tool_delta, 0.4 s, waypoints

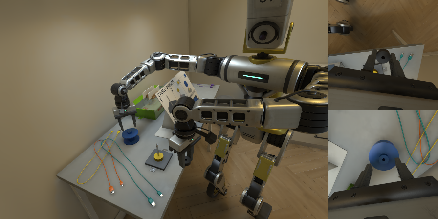R -239 481 705, 0 100 0, -91 0 -40, 58. L 36 443 406, 0 100 0, -72 0 -69, 32. Base. Camera 575, -5 49 87, 100 10 0

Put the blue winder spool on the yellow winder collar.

R501502531500500500500 L500500500500500500490 B500500500
